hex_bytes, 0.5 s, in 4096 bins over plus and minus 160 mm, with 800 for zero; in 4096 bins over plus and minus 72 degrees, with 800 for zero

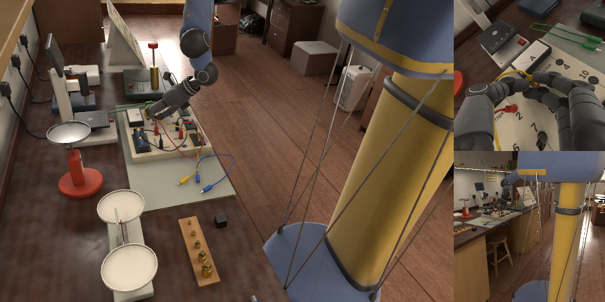R -212 596 988, -70 71 11, 41 28 87, 0, tips 0 -11 158, 15 14 161, -15 -2 157. Base. Camera 1431, 5 59 81, 100 -9 0

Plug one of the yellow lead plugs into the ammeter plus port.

7E180384F800800800FFF800800800800800800800800800800800800
